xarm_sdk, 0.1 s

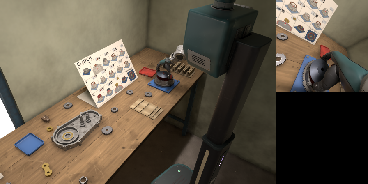R 458 -187 96, 1 0 -100, 100 3 1, 83, tips 15 -2 124, 24 96 125, 6 96 125, -10 41 61, -21 39 56. Base. Camera -355 730 861, 60 -52 -61, -64 -77 2
arm.set_servo_cartesian([458.1, -187.4, 95.7, 179.6, 0.1, 91.6])
arm.set_gripper_position(732)
arm.move_thumb(15.1, -1.6, 124.4)
arm.move_index(23.6, 95.6, 125.3)
arm.move_middle(6.3, 96.4, 125.2)
arm.move_ring(-9.8, 41.3, 61.4)
arm.move_little(-21.4, 39.4, 56.3)
base.move(0.0, 0.0, 0.0)

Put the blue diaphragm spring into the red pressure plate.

arm.set_servo_cartesian([463.9, -208.5, 88.8, 179.6, 0.1, 90.2])
arm.set_gripper_position(602)
arm.move_thumb(15.2, 3.6, 125.0)
arm.move_index(24.0, 92.8, 126.1)
arm.move_middle(6.3, 94.6, 125.6)
arm.move_ring(-9.8, 41.4, 61.1)
arm.move_little(-21.0, 39.4, 56.8)
base.move(0.0, 0.1, 0.0)
